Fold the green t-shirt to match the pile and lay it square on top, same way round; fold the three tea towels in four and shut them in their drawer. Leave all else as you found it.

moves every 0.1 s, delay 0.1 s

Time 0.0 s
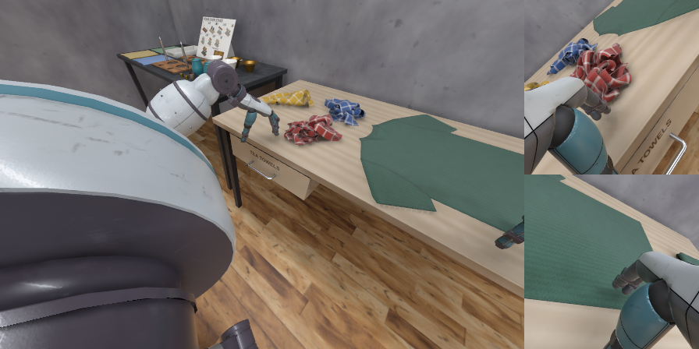C545 R650594298501600500592500539119t521486652i530630654m506630655e617569175 L498598404501600500408501461119t521513652i530370654m506370654e384592345 E567545

hold
E492496
E470487
E438474
E405460
E377448
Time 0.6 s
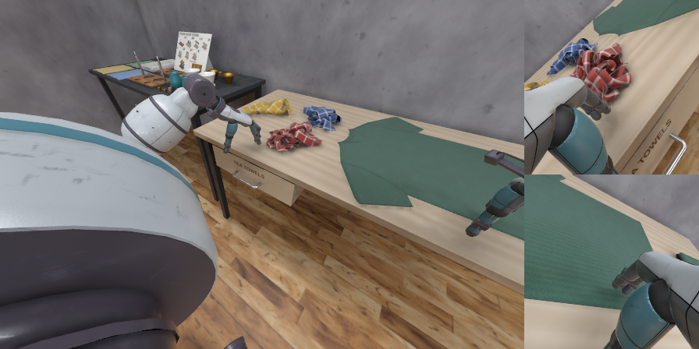C540 R633595327501600500582499557119t521486652i530630654m506630655e626571200 L461600399500600501418501442119t521513652i530370654m506370654e363593317 E555540

E359440
E353438
E358440
E376448
E404460
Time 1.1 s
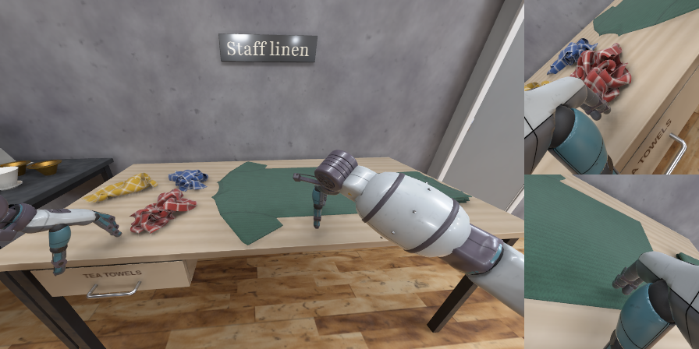C522 R531602390500600500521499598119t521486652i530630654m506630655e612578291 L356607326500600501479501402119t521513652i530370654m506370654e339601199 E512522

E440475
hold
hold
hold
hold
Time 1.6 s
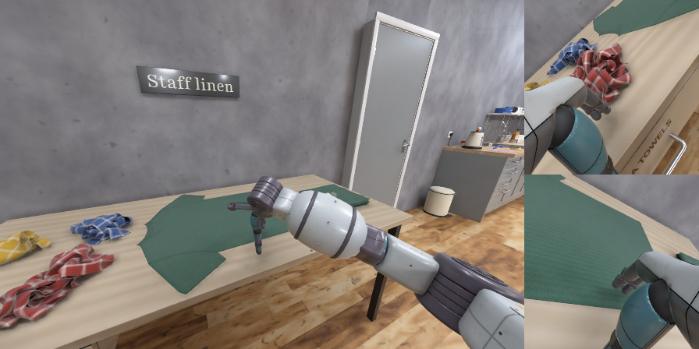C517 R496604392500600501501499600119t521486652i530630654m506630655e596580313 L338609294500600501500501400119t521513652i530370654m506370654e348603166 E500517

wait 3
R500497500e501494500 L500498500
R500492500e503483501 L500493500e500496501
R500485500e504474500 L500487500e500492502
R500481499e504469499 L500482500e500488502
R500476500e503466499 L500477500e500484503
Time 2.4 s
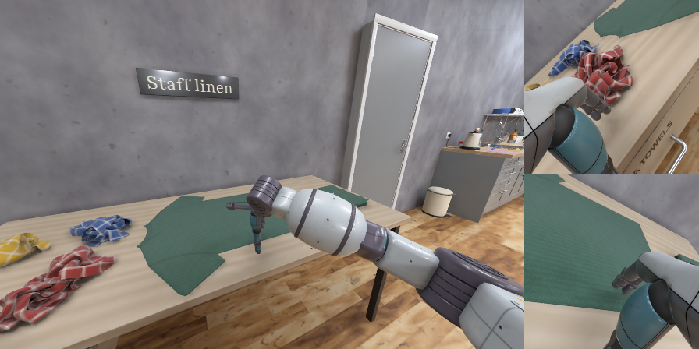C517 R496604393500600501501499600119t521486652i530630654m506630655e597574314 L338608295500600501500501400119t521513652i530370654m506370654e348603168 E500517

R501473500e503464499 L500473500500500500500e499482503
R501472500e503465499 L500473500e498481503
R500478500e502471498 L500478500e499482502
R500479500e501473498 L500479501e499482502
R500478501501500500500e501472498 L500478501e499482502
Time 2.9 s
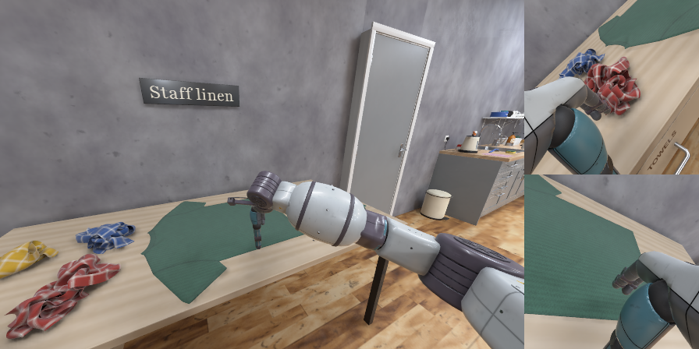C517 R496602396500600501501499600119t521486652i530630654m506630655e598568316 L339607298500600501500501400119t521513652i530370654m506370654e348605173 E500517

R500477501e501472498 L500477500e499482502
R500480500e500474498 L500479500501500500500e500483501
R500479500e500474498 L500479500e500483501
R500480500e500475498 L500481500500500500500e500484502
R500480500e500475497 L500481500e500483502
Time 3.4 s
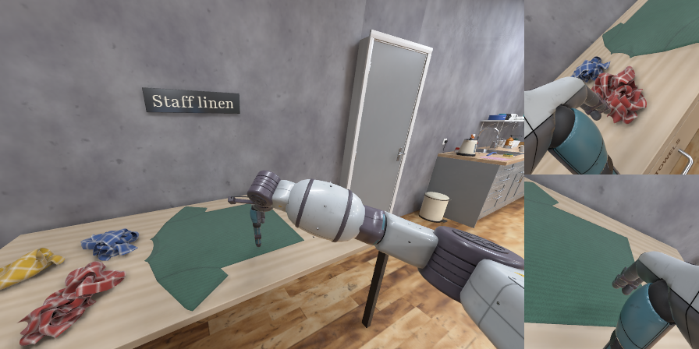C517 R496601399500600502501498600119t521486652i530630654m506630655e598565318 L338606300500600502500502400119t521513652i530370654m506370654e347607176 E500517

R500479500e500473497 L500479500e500482502
R500478500e500472497 L500478500e500481502
R500478500e500471497 L500478500e500481502
R500479500e500472496 L500479500e500482502
R500478500e500471496 L500479500e500482502
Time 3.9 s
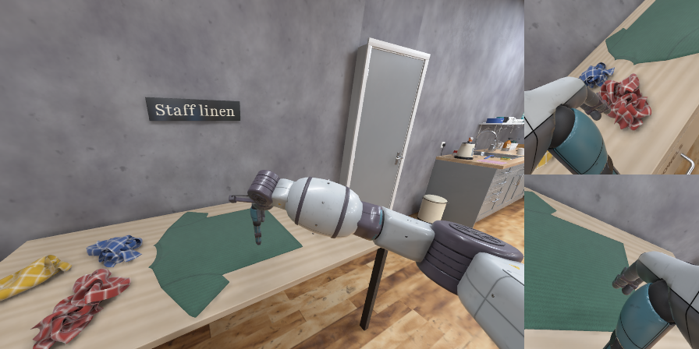C517 R496602403500600502501498600119t521486652i530630654m506630655e598562320 L338607304500600502500502400119t521513652i530370654m506370654e347609181 E500517

R500480499e499472496 L500480500e500482501
R500482500e499473495 L500481500e501482501
R500488500e499474494 L500485499e503484500
R500494500499500500500e499479495 L500492499499500500500e503488499
R500500499e499490497
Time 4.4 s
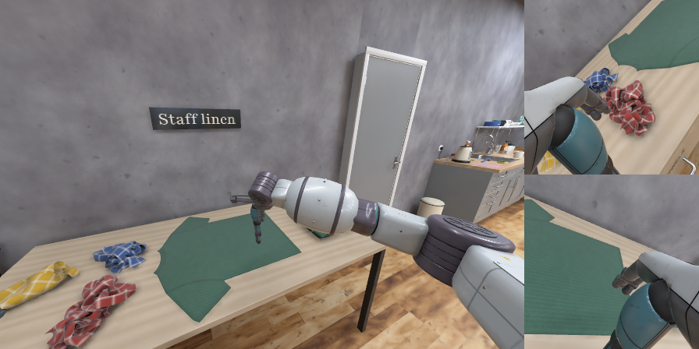C517 R496606408501600502501498600119t521486652i530630654m506630655e597561323 L338611309500600501500501400119t521513652i530370654m506370654e348614186 E500517

R500504499e501499499 L500501500
hold
hold
hold
hold
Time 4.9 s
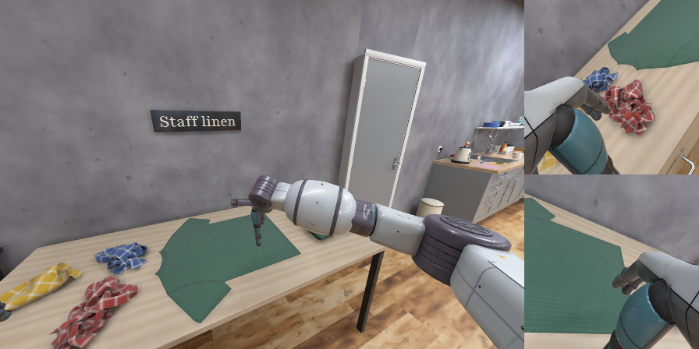C517 R496608408500600501501499600119t521486652i530630654m506630655e597562323 L339613309500600501500501400119t521513652i530370654m506370654e348615187 E500517

B502498502
B507494506
B513490510
B519485515
B525480519
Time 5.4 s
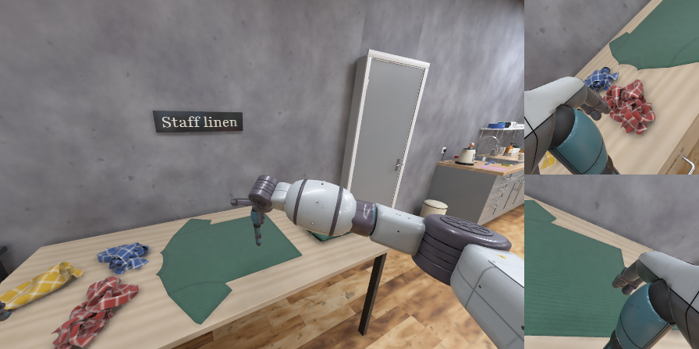C517 R496608408501600501501499600119t521486652i530630654m506630655e598563326 L339613310500600501500501400119t521513652i530370654m506370654e350615188 E500517

B530476523
B534474527
B538471530
B542468533
B544466535
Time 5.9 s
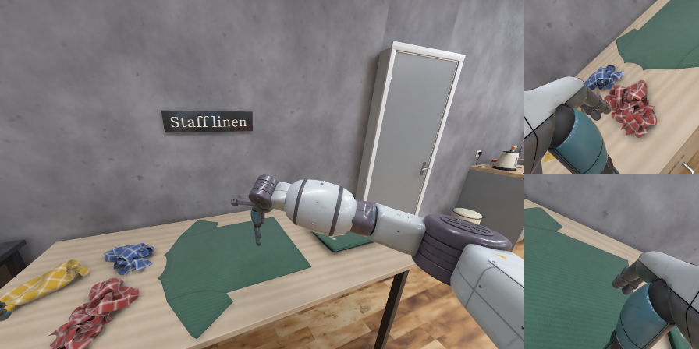C517 R496608408501600501501499600119t521486652i530630654m506630655e598563327 L339612310500600501500501400119t521513652i530370654m506370654e351615187 E500517

R501501502 B546465536
B547464536
B547464537
B547465537
B546465536
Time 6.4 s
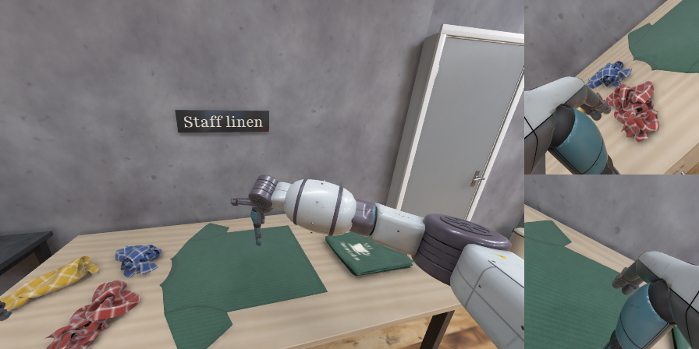C517 R496608408500600501501499600119t521486652i530630654m506630655e597562327 L338612309500600501500501400119t521513652i530370654m506370654e350615187 E500517

B543467534
B540469531
B536472529
B532475526
B528478522
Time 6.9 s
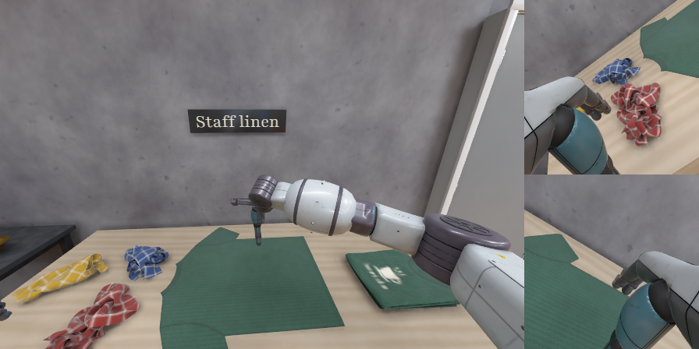C517 R496608408500600500501500600119t521486652i530630654m506630655e597562325 L338612309500600501500501400119t521513652i530370654m506370654e349615186 E500517

B523482517
B517487513
B510492509
B504496504
hold
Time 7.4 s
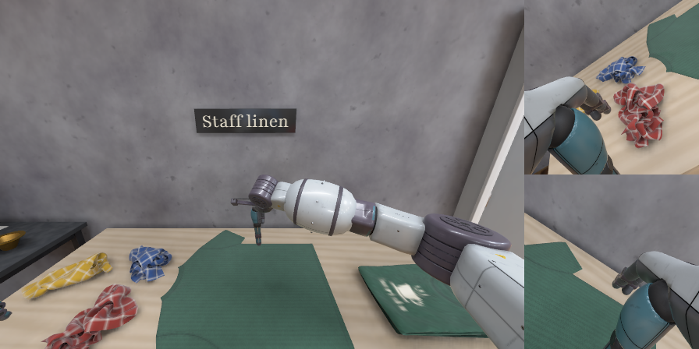C517 R496608408500600500501500600119t521486652i530630654m506630655e597562322 L338612309500600501500501400119t521513652i530370654m506370654e348615186 E500517

hold
hold
hold
hold
E500514
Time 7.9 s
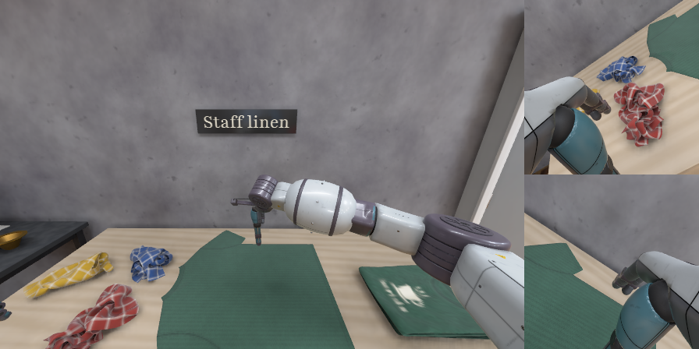C517 R496608408501600501501499600119t521486652i530630654m506630655e597562323 L338612309500600501500501400119t521513652i530370654m506370654e348615187 E500517

E500541
E500571
E500589
E500586
E500561
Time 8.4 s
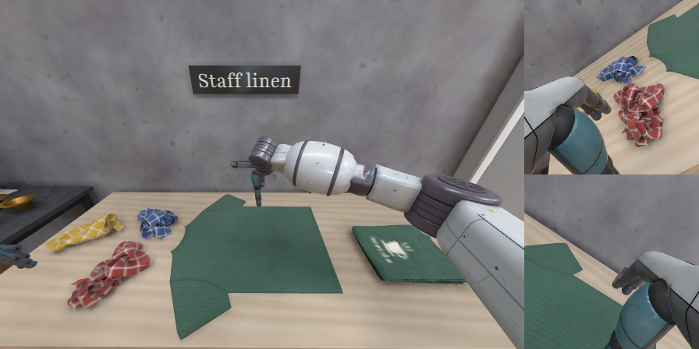C533 R496601409501600501500499600119t521486652i530630654m506630655e597556324 L338606310500600501500501400119t521513652i530370654m506370654e349608188 E500534

hold
hold
hold
hold
hold
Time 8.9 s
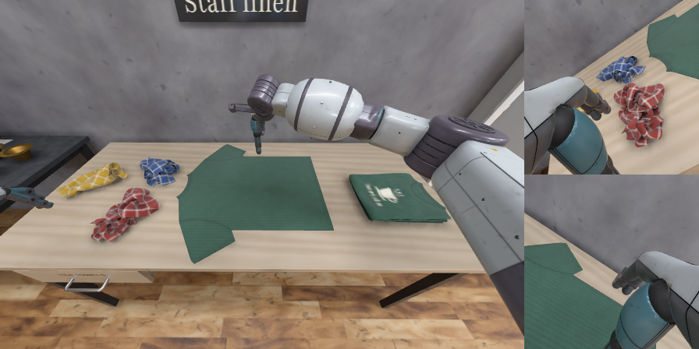C543 R496598411501600501500499600119t521486652i530630654m506630655e597552326 L338602312500600501500501400119t521513652i530370654m506370654e349605189 E500543

hold
R504502496t500501500i500499500m500499500 L506501504t500499500i500501500m500501500
R509504492t500504501i500496501m500495500 L514502509t500496501i500504501m500504500
R514506487t500507501i500493501m500492500 L522503513t500493501i500507501m500508500
R517507484t500509501i500491501m500490500 L528505516t500491501i500509501m500510500
R521509482t500510500i500490500m500490500 L532507518t500490500i500510500m500511500
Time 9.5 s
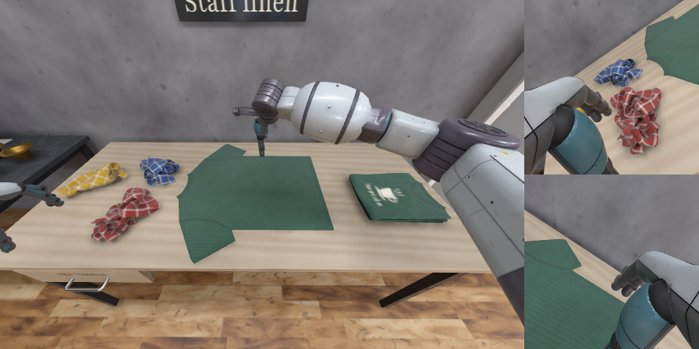C543 R501600406501600501500499600107t522494653i530621655m506622654e604554323 L347604317500600500500500400107t522506653i530379655m506378654e347604192 E500543

R522510481t500510500i500490500m500490500 L534508518t500490500i500510500m500511500
R522512480t500511500i500490500m500490500 L534508517t500489500i500510500m500511500
R521512480t500511500i500490500m500489500 L534508516t500489500i500510500m500510500
R522512480t500511500i500490500m500489500 L534509515t500489500i500510500m500510500
R522512480499500500500t500511500i500490500m500489500 L534510513t500489500i500510500m500510500
